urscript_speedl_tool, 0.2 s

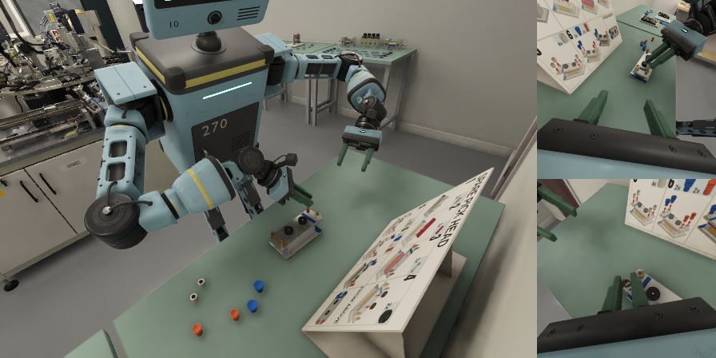R 69 479 528, 73 68 0, 0 0 -100, 15. L 219 449 643, -46 50 -73, -85 0 53, 64. Base. Camera 1424, -5 60 80, 100 9 0

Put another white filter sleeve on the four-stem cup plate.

speedl(in_tool([-0.016, -0.001, 0.016, 0.00, 0.00, 0.00]), a=5) # right
rq_move(228) # right
speedl(in_tool([0.000, 0.000, 0.000, 0.00, 0.00, 0.00]), a=5) # left
rq_move(106) # left
set_base([0.000, 0.000, 0.00])
